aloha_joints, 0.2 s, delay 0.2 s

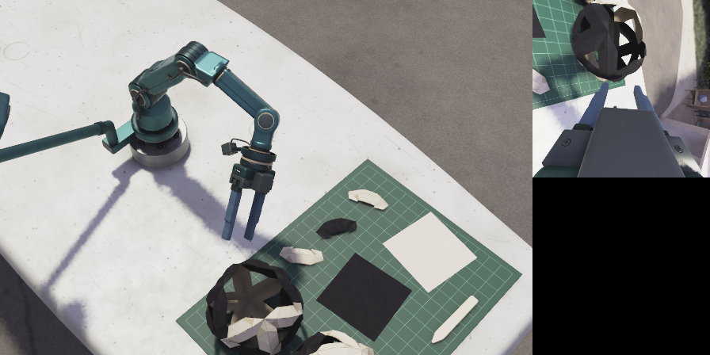R joints -8 36 78 -50 64 42, 413 -128 904, 27 -66 -70, -29 -75 59, 47. Camera 917 -587 2027, -40 43 -81, 73 68 0
[-0.141, 0.623, 1.363, -0.875, 1.109, 0.729, 0.59]

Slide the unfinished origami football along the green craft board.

[-0.123, 0.557, 1.720, -1.350, 0.779, 1.215, 0.59]
